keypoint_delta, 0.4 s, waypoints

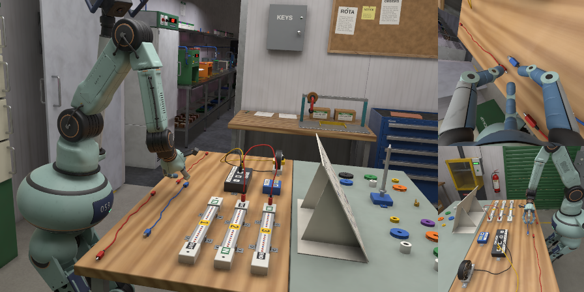R -120 488 1450, 23 67 71, -19 74 -64, 29, tips 0 -22 147, 19 11 147, -19 11 146. Base. Camera 561, 1 25 97, 100 -5 0

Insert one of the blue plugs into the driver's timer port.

R518557547492508495493500500t500500500i500500500m500500500 B500500500
